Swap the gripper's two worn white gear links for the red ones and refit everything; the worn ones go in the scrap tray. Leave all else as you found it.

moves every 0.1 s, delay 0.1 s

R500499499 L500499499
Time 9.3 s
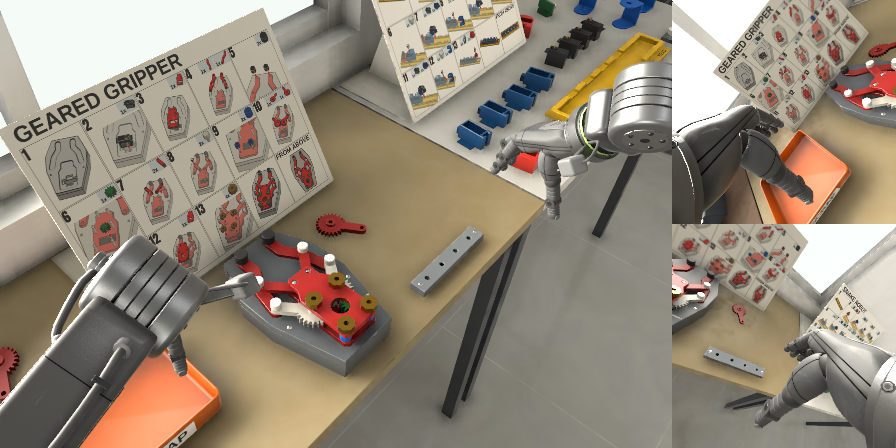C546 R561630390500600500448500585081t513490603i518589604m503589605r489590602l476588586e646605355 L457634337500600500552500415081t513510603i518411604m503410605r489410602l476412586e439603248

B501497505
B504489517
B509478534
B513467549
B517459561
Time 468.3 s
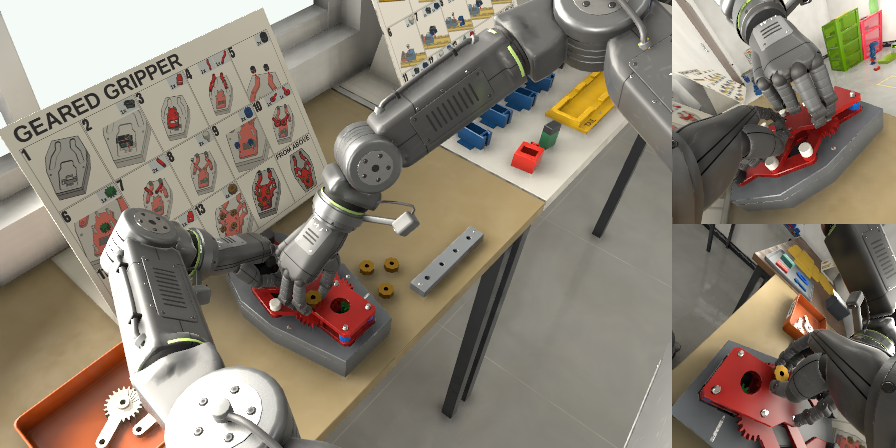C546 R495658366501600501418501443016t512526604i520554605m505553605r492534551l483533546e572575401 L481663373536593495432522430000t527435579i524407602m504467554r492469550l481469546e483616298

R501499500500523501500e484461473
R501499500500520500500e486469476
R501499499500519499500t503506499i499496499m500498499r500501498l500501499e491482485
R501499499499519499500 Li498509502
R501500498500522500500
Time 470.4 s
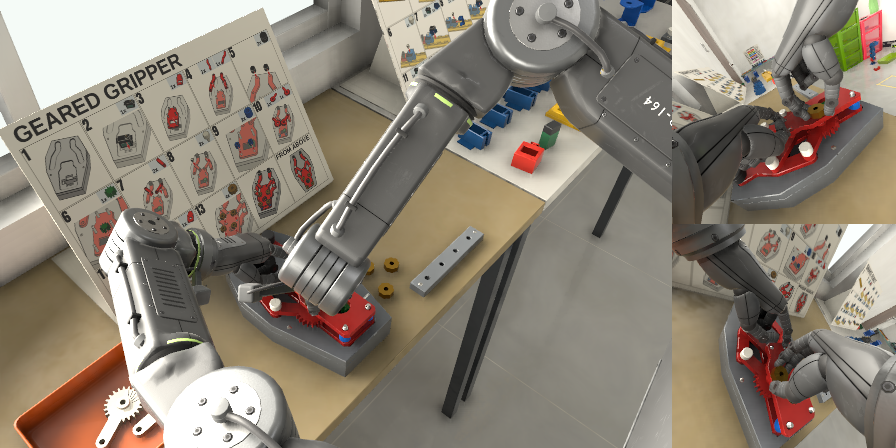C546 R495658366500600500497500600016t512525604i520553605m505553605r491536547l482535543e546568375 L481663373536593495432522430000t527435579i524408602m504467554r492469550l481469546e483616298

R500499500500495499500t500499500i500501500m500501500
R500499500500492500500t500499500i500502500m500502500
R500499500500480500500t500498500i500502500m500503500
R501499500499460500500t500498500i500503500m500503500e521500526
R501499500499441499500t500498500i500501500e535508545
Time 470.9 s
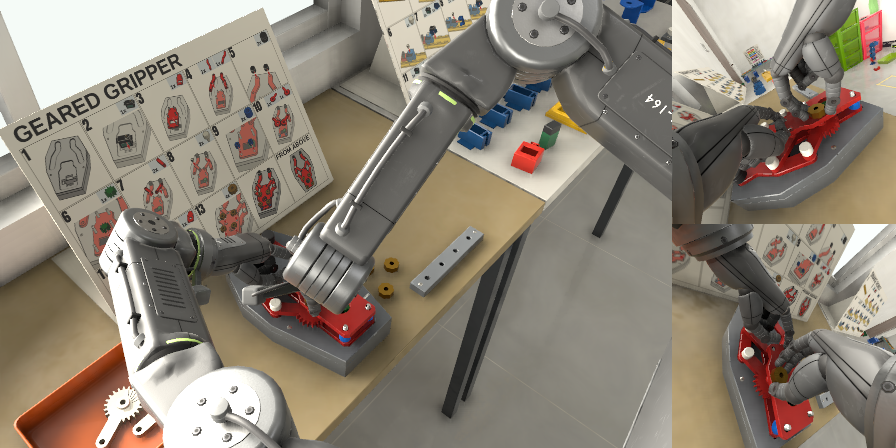C546 R494658366500600500477500597022t512521605i520556605m505556605r491536547l482535543e548567378 L481663373536593495432522430000t527435579i524408602m504467554r492469550l481469546e483616298

R502499499499429500500e547519559
R502500499499424500500e555528562
R502499499500422501500m500501500r500500501l500500501e557532556 Li499510503
R502499500500425501500t501500500i500501500r500499504l501498504e553527544
R501499500500431502500m500501500r500499503l500499503e541520530
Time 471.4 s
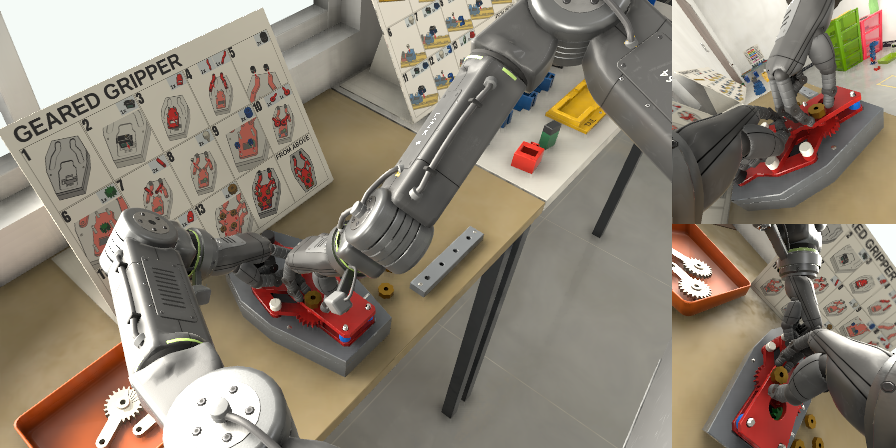C546 R495658366502600500409502541024t512520605i520557605m505557605r491535548l481535544e568576399 L481663373536593495432522430000t527435579i524408602m504467554r492469550l481469546e483616298

R501499500499437501500i500502500r500499505l501498504
R500499500499444501500r500499504l500499503e513502507 Li498510503
R498498501499449502500r500499504l501499502e511520511
R497498500498453502500m501501501r500500502l500500501e511549517
R498499500498451502500l500500501e509565517
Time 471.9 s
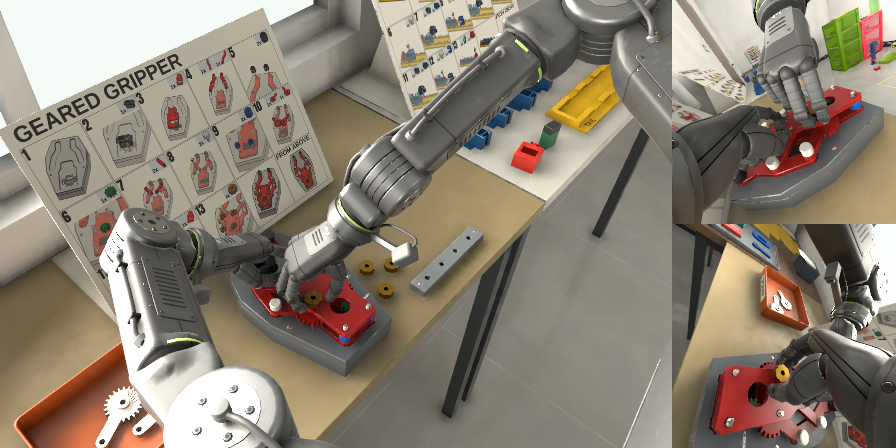C546 R495658366502600502408503461025t513520605i520559605m505558605r491534555l482533549e575582405 L481663373536593495432522430000t527435579i524408602m504467554r492469550l481469546e483616298

R501500500498442500500 Li498509503
R501500500498432500500
R501500499498425500500e461535484 Li497509503
R500499498497426500500e453518476
R500499497498436500500e451503473
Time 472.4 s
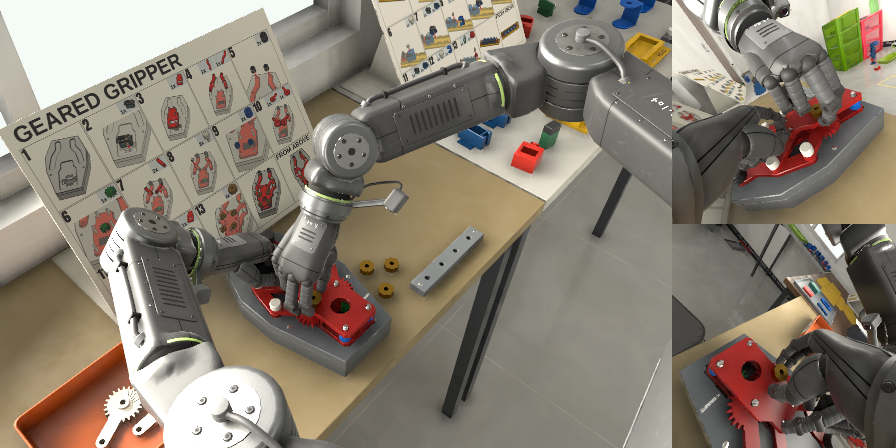C546 R495658367501600502469502405026t513520605i520559605m506559606r491534555l482533550e568601404 L481663373536593495432522430000t527435579i525408602m504467554r492469550l481469546e483616298

R500499497499446500500e454484469
R501500497499454500500e453461463
R500500499500463500500e455447456
R499499501501476500500t499500500
Re482476477
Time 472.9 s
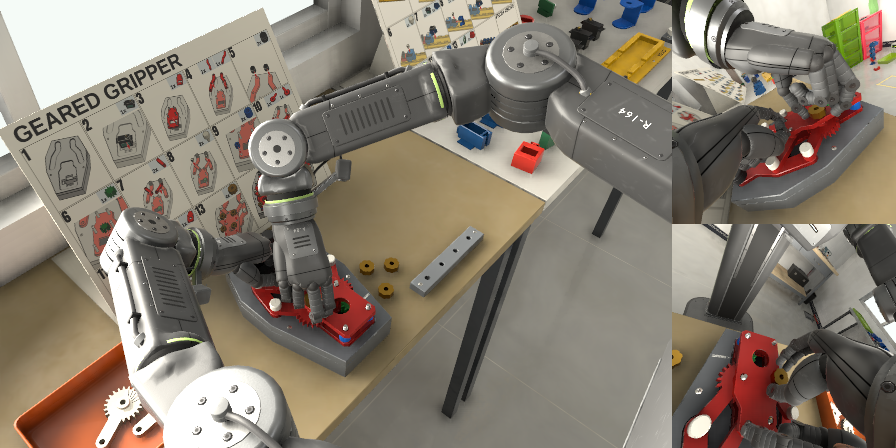C546 R495658365501600498538498408027t515520605i520559605m506559606r491534555l482533550e551588390 L481663373536593495432522430000t527435579i524408602m504467554r492469550l481469546e483616298

hold
R501499502
hold
R501500500501500500500
R501500500t500502500m500497500
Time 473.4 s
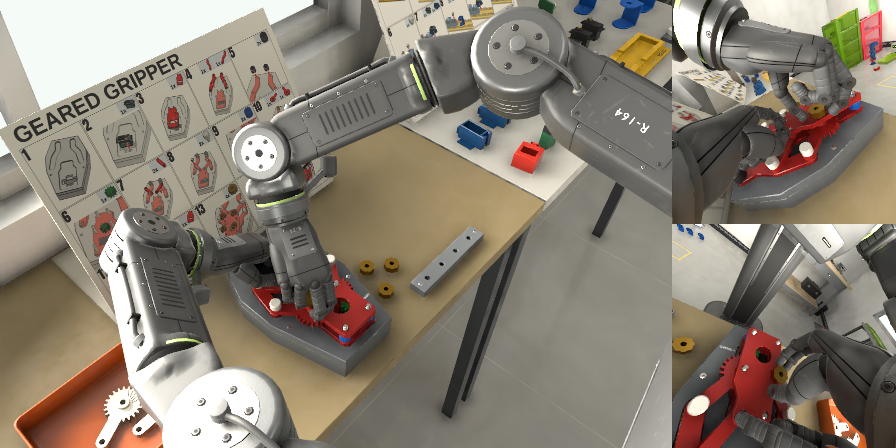C546 R495658366500600500544500410026t513520605i520559605m506559606r491534555l482533550e549586388 L481663373536593495432522430000t527435579i524408602m504467554r492469550l481469546e483616298

R501500500501501500500t500505500i500496501m500494500
R501500500500503500500t500505500
R501500500500506500500i500495500e505507507
R501500500500511500500t500503499i500499499m499497498
R501500500500528500500t501508498i499498499m499495498r500500498l501500499e524514525 Li498509502
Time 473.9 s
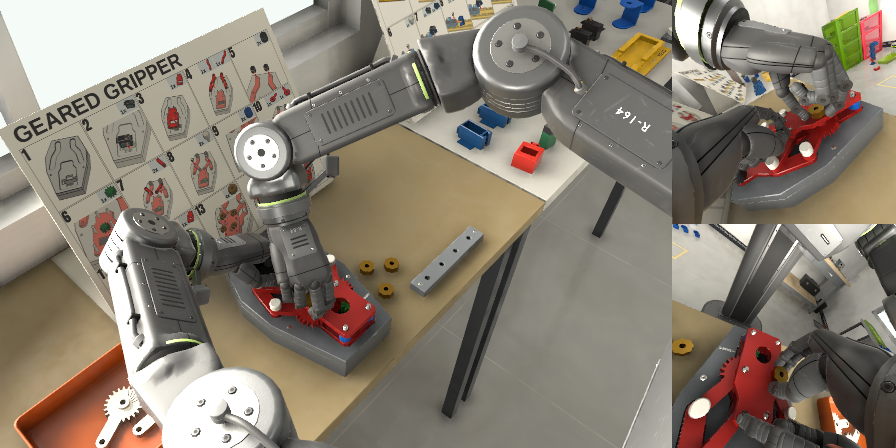C546 R495658366501600500539500408019t512523605i520554605m506555606r491534555l482533550e551586390 L481663373536593495432522430000t527435579i524408602m504467554r492469550l481469546e483616298

R501500500501549500500t501510497i499498499m499494498l501500498e542520538
R501500500500566501500i499497499m500494498r500500497e556519544
R500499500500574501500t502510497l501500498
R500499500500576502500m500494497r500500498l501500498
R499499500499576502500m500493497r500500498 Li498510503
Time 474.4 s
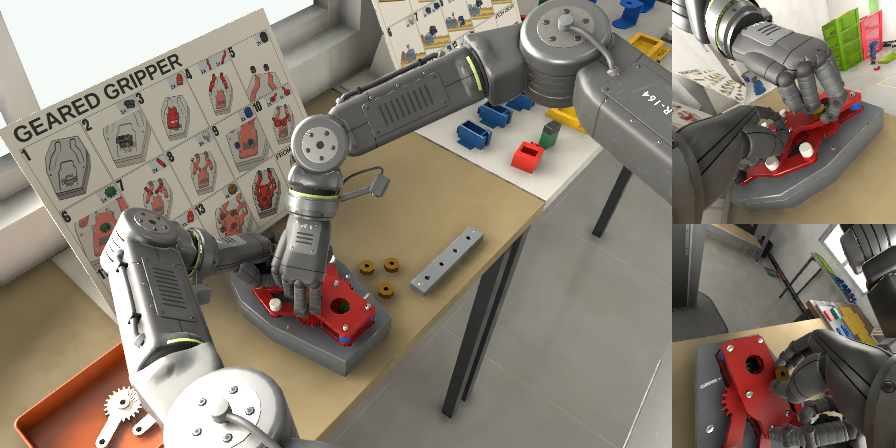C546 R495658366502600503459503409016t513526604i520554605m505555605r491534552l483533547e569588403 L481663373536593495432522430000t527435579i524408602m504467554r492469550l481469546e483616298

R500498499498563502500t500508498i499496499r500500498l500500498
R500498499498546502500
R500498499498531502500t499508498r500501498l500500498
R500499500500523501500e485460473
R501499500500520500500t500507498i500498499m500496499r500501498l500501499e486469476
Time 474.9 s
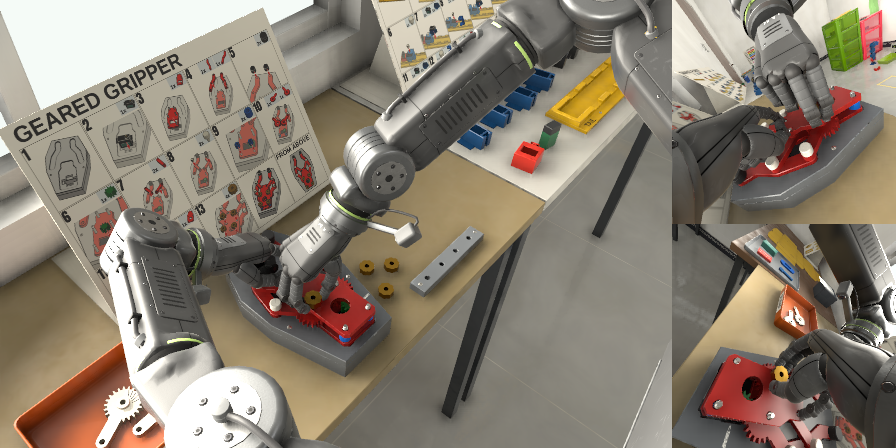C546 R495658366500600500411500453016t512525604i519554605m505553605r492534549l482533544e570569397 L481663373536593495432522430000t527435579i524408602m504467554r492469550l481469546e483616298

R502499499500519500500t500506498m500497499e491480483
R502499498500519499500r500501499
R501500498500521500500r500501499l500501500
R500500497500533500500e514541529 Li498510504
R500500499500550501500t503507498i499496499r500501499l500501499e510555531
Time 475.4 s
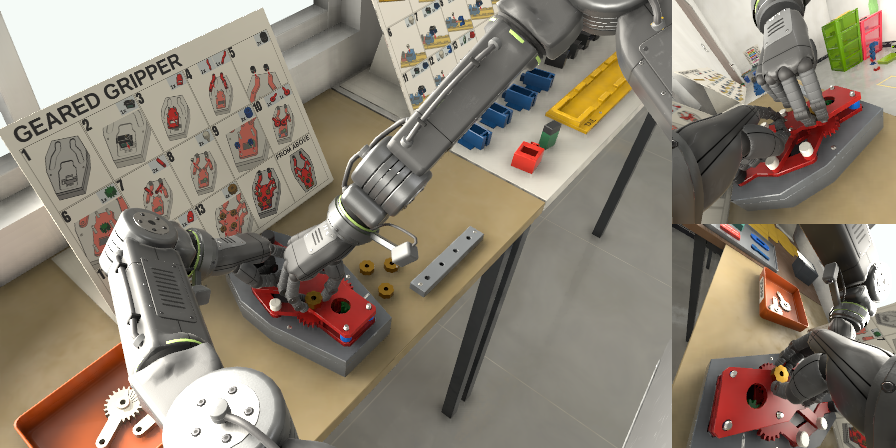C546 R495658366502600500402502481016t510525604i520555604m505553605r492536548l482534543e570568397 L481663373536593495432522430000t527435579i525408602m504467554r492469550l481469546e483616298

R499499501501566501500t504509498m500496499
R499499502501575502500t505509498m500495499 Li498508503
R499499500501578501500e455506475 Li497510503
R500499499501578501500i499496499e445482454
R500499499502578500500t504511497e441472439
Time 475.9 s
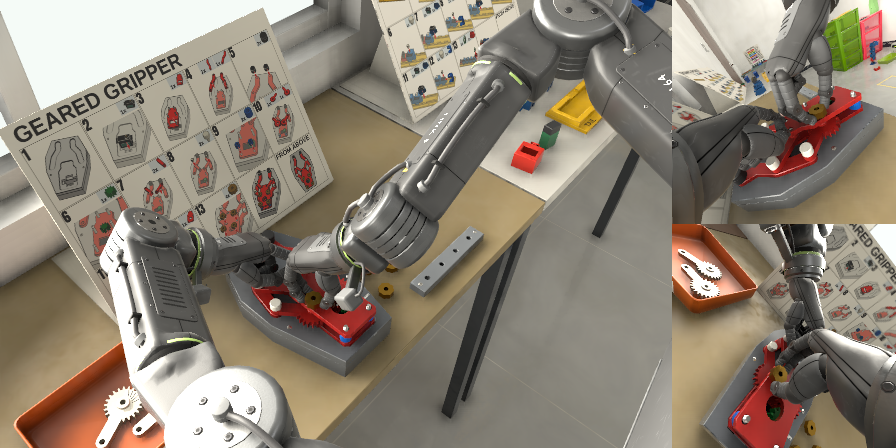C546 R495658366501600498436502577015t511525604i519554604m505552605r492536547l482535543e561578395 L481663373536593495432522430000t527435579i524409603m504467554r492469550l481469546e483616298

R500499499503578500500m500497499e445468429
R500498499503562500500e459475439
R499498499502538500500 Li498510502
R499498500501517500500
R500499500 Li498509502
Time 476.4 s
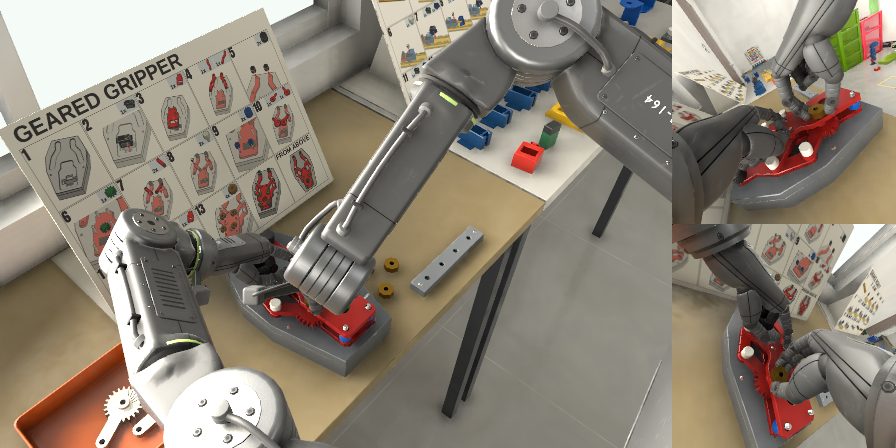C546 R495658366500600500496500600016t511525604i519554604m506552605r492536547l482535543e546569375 L481663373536593495432523430000t527435579i524409602m504467554r492469550l481469546e484616299

Li498508502
hold
Rt504507498i500498499m500498499
R500499500500499499500t501502500i500499500m500499500
R500499500500496499500t500499500i500501500m500501500
R500499500500492499500t500499500i500502500m500502500
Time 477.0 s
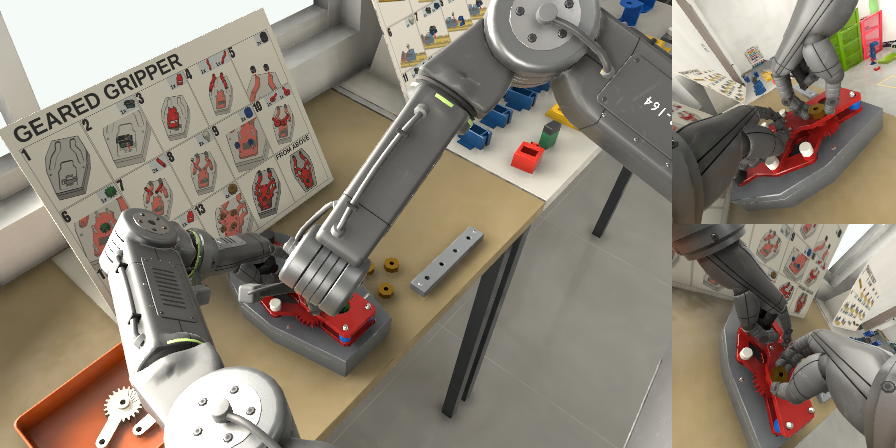C546 R495658366500600501496499600017t510524604i519554604m506552605r492536547l482535543e546568375 L481663373536593495432522430000t527435579i524408602m504467554r492469550l481469546e483616298

R500499500500483500500t501498500i500502500m500502500
R501499500499464500500i500502500m500502500e518496520 Li498508503
R501499500499444500500i500499500e532505541
R502499499499431499500i500499500e544515555
R502499499499425500500e554528563
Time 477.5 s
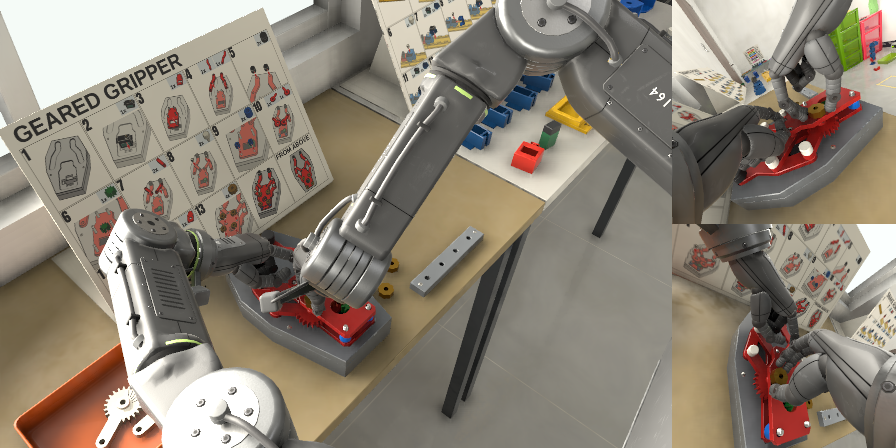C546 R494658366501600500455500589022t511521604i519556604m506555605r492536547l482535543e554569385 L481663373536593495432522430000t527435579i524407602m504467554r492469550l481469546e483616298

R502499499500423500500e558533559
R502499500500424501500m500501500r500500501l500500501e556531549
R502499501500430501500i500501500m500503500r500498502l500499502e545523534
R502499500499436501500
R501499501499442501500r500500501
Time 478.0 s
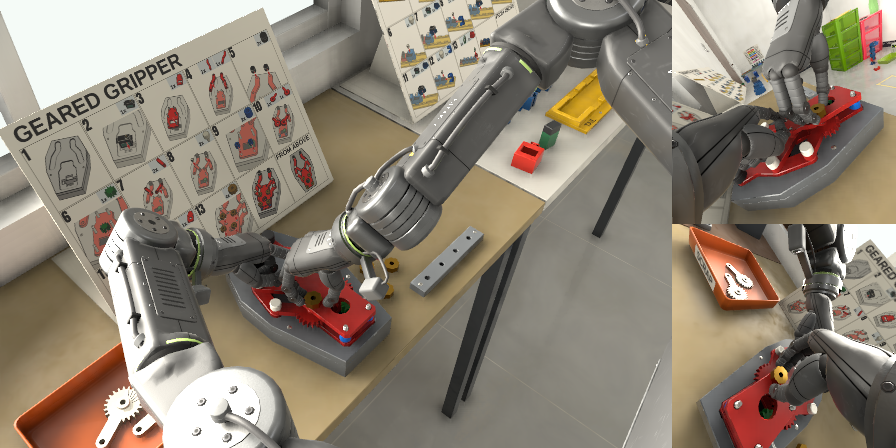C546 R495658366503600501400503499024t511521604i519557605m506558605r492535549l481534544e573578403 L481663373536593495432522430000t527435579i524408602m504467554r492469550l481469546e483616298

R498498501499448502500r500500501e510513508
R497498501499452502500e510541515
R498499500498453502500e509564518
R500500501498444500500t501499500r500500502l501500501
R501500500498435500500i500501501r500500503l501499502
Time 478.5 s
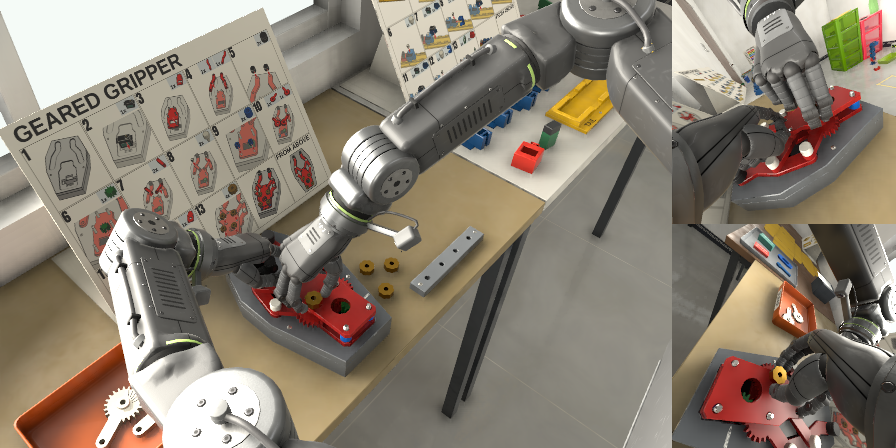C546 R495658366501600502425503434024t511521604i519556604m506559605r492535550l482534545e576591407 L481663373536593495432522430000t527435579i524408602m504467554r492469550l481469546e483616298

R501500499498426500500l501498503e466541487
R500500498497425500500i501501500e453523477 Li498508502
R500499498497433500500r500500502l500500501e450506473
R500499497498444500500l500501501e452488469
R501500496499452500500e452462463
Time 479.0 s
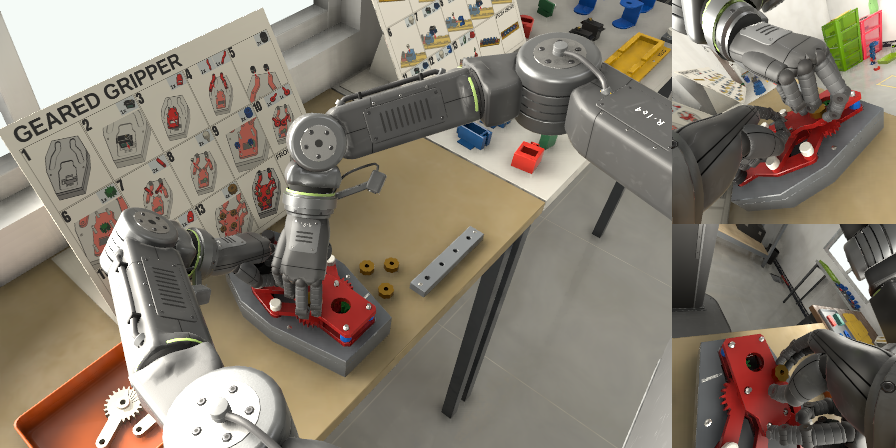C546 R495658366501600500502500400026t512520604i520558605m506559605r492534553l482532548e561600400 L481663373536593495432522430000t527435579i525408602m504467554r492469550l481469546e483616298

R500499498501461500500t501500500r500499501l500500501e454447456
R499498501502474500500l500500501e467455463
Rl500500501
hold
R501499502r500500501
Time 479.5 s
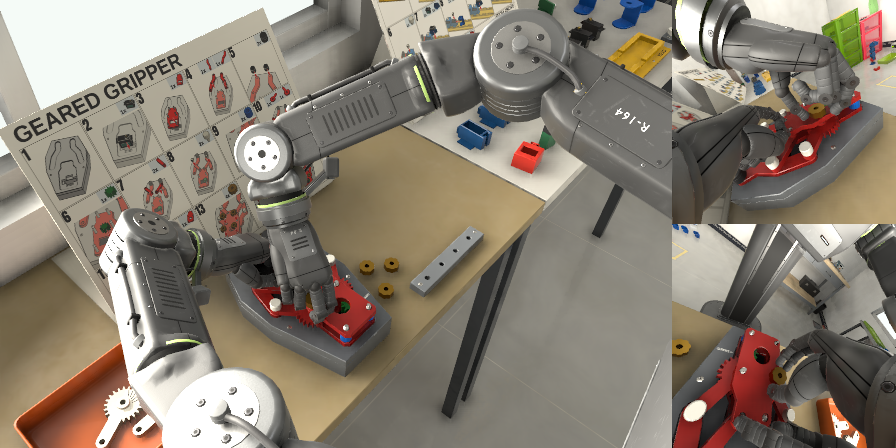C546 R495658365501600500543500410026t513520604i520558605m506559605r492534555l482533549e550586389 L481663373536593495432522430000t527435579i524408602m504467554r492469550l481469546e483616298

Rl500500501
Rm500499500 Li497509503
R501500500500501500500t500504500i500496500m500495500
R501500500500503500500
R501500500500506500500t500504500m500496500e503505505
R501500500500510500500t500501500i499501500m500499500e508508510
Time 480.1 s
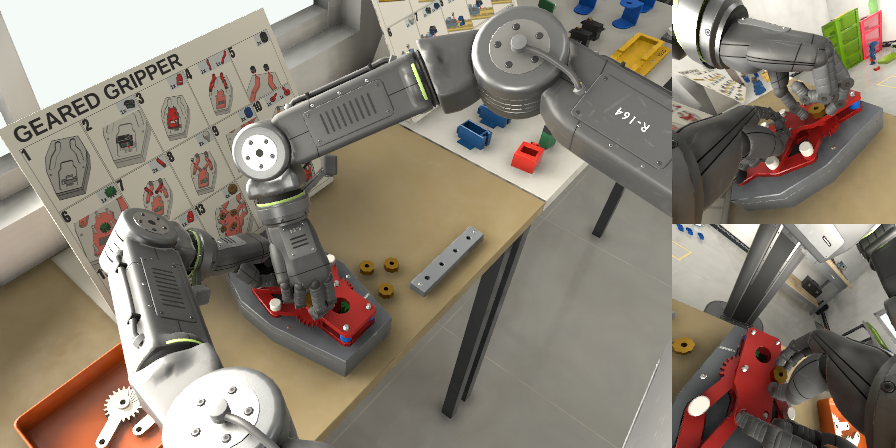C546 R495657366501600500542500409020t513523604i520555605m506555605r492534556l482533550e550586389 L481663373536593495432522430000t527435579i524408602m504467554r492469550l481469546e483616298

R501501500500526500500t500504499i499499500m500497499r500500499l500500499e522513523
R501501500500546501500t500508498i499497499m499495498r500500497l501500498e542518537
R501500501501564501500t501509498i500496499e555518543
R501499501500574501500t502509498i500496499r500500497l501500498
R500499500500577501500l501500498
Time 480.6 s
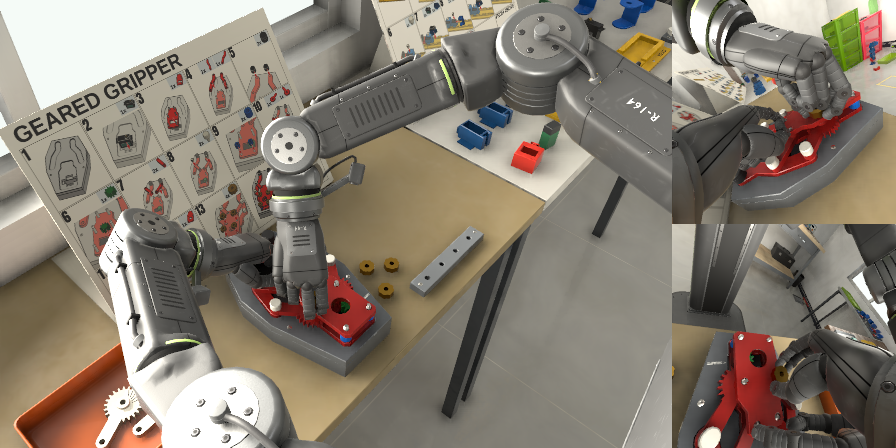C546 R495658366501600502492502400016t511526604i520555605m505554605r492534553l483533548e565590402 L481663373536593495432522430000t527435579i524408602m504467554r492469550l481469546e483616298

R500499499499576502500t503507498i499496499m500495498r500500498
R500498498498564503500t502506498i499495499r500500498l500500498
R501498498498547503500m500496499r500500498l500500498
R501498498498532502500t501509498i499493499m500496499r500500498l500500498 Li498508503
R501499499499524501500e485458472
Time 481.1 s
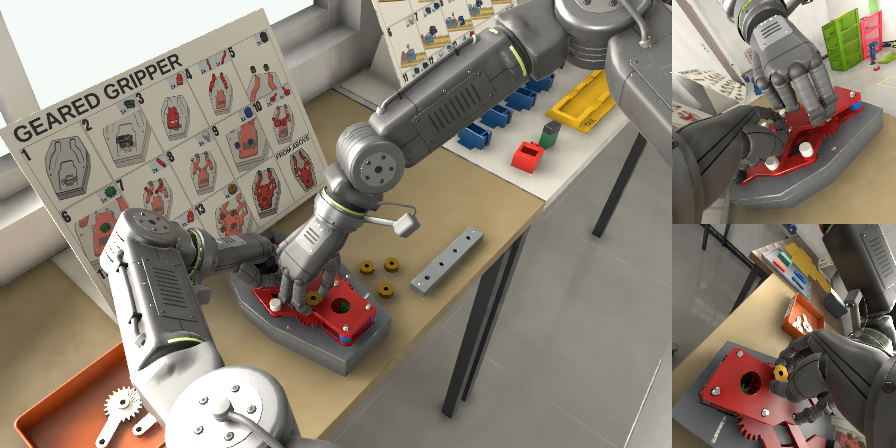C546 R495658366500600501415501447015t512525604i520554605m505552605r492533550l483533545e572573400 L481663373536593495432522430000t527435579i524408602m504467554r492469550l481469546e484616299

R501499500500521500500e485467474
R501499499500519500500t502510497r499501499l500501499e489479481
R501499499500519499500
R501500498500520500500t502507498i498495498m501497499r500501499
R501501498500532500500t502506498r500501499l500501499e514538528
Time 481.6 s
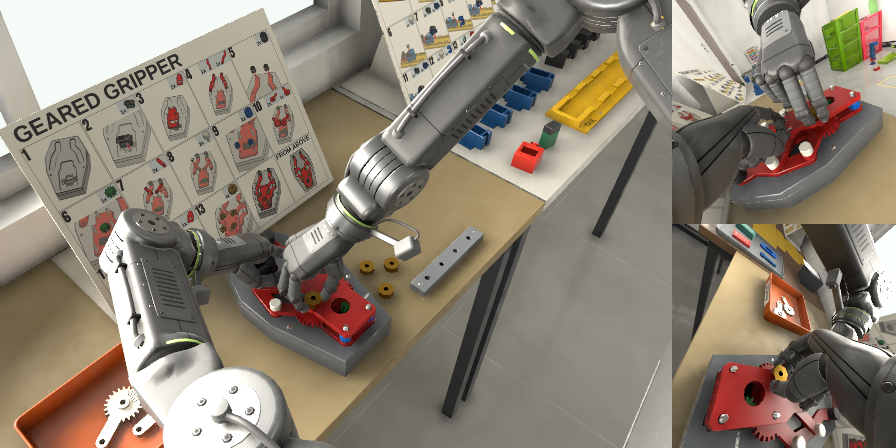C546 R495658366501600501405501470015t512526604i521554605m505553605r491534548l482534544e569565394 L481663373536593495432522430000t527435579i524407602m504467554r492469550l481469546e483616298

R500500499500548501500t503508498e512555532
R500499501500564501500t504510497i499494498m500496498r500501499
R500499501500574501500e475532498
R500499500501578501500r500501499e456508476
R499499499501578501500e444483454
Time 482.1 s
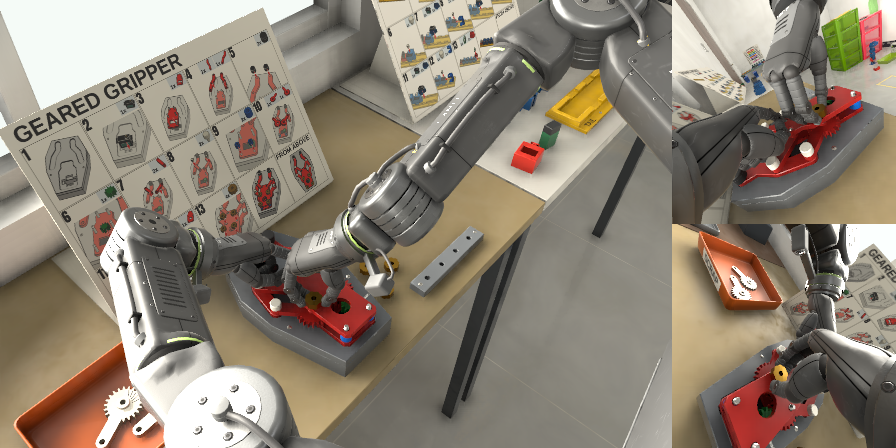C546 R495658366501600499414502551015t513525604i520554605m505552604r492535547l482535543e566579399 L481663373536593495432522430000t527435579i524408602m504467554r492469550l481469546e483616298

R500499499502578500500m500497499e441472440
R500499500502578500500e444468430 Li498508502
R500499500503564500500e457476438
R500498499502541500500
hold
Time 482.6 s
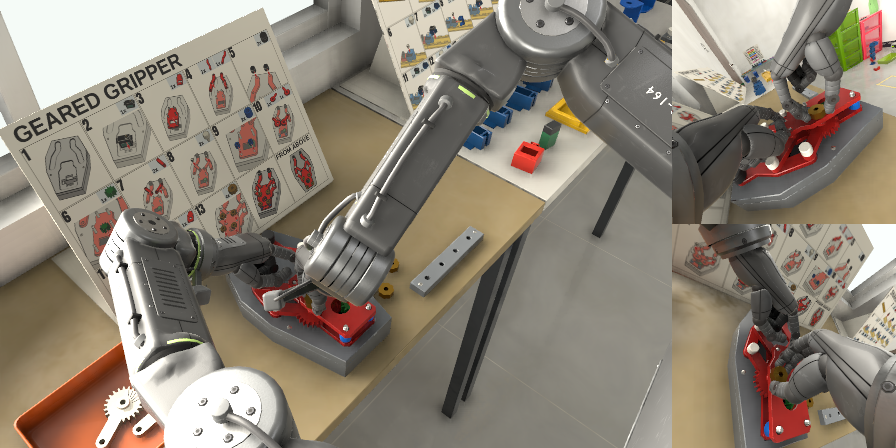C546 R495658366500600500491500600015t512525604i520554605m505552604r492536547l482535543e547569377 L481663373536593495432522430000t527435579i524407602m504467554r492469550l481469546e483616298

hold
R501499500
hold
hold
R500499500500499499500t503509498i499496499m500498500
R500499500500497500500t501503500i500498500m500499500
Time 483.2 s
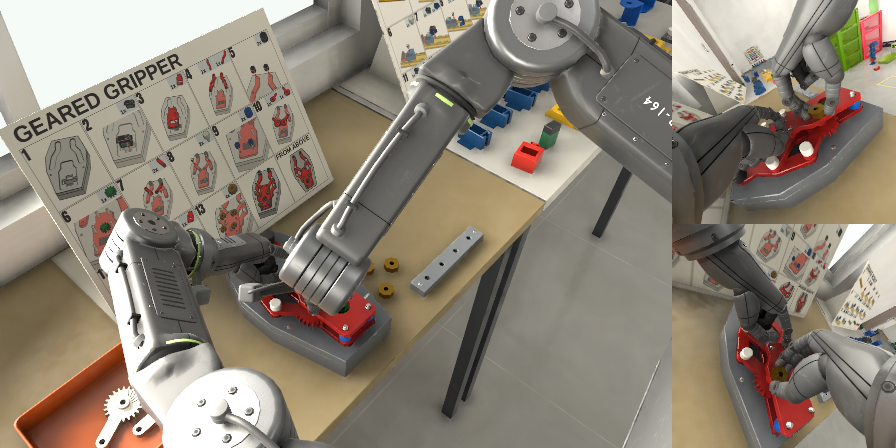C546 R495658366500600500496500600016t512525604i520554605m505552605r492536547l482535543e546569375 L481663373536593495432522430000t527435579i524408602m504467554r492469550l481469546e483616298

R500499500500493500500t500499500i500501500m500501500
R500499500500486500500t500499500
R501499500500468500500t500498500i500502500m500502500
R501499500500448499500i500502500m500502500e529505538 Li499509503
R502499499500432500500i500501500e542513553
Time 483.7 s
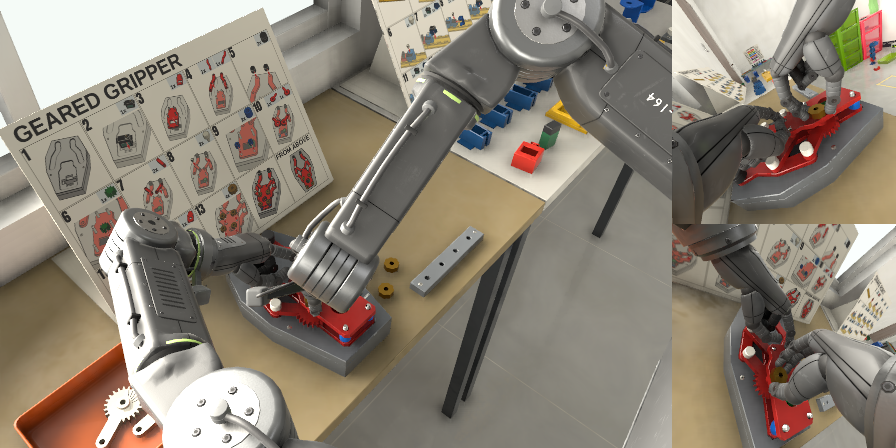C546 R495658366500600500467500594021t512522604i520556605m505555605r492536547l482535543e550567380 L481663373536593495432522430000t527435579i524407602m504467554r492469550l481469546e483616298

R502499499499425500500e553527564
R502499500499423501500e557528558
R502499500500423501500m500501500e556531550 Li498509503
R502499500500429501500m500502500r500500501l500500501e548526537
R501499500499435501500t500499500i500501500r500500502l500500502
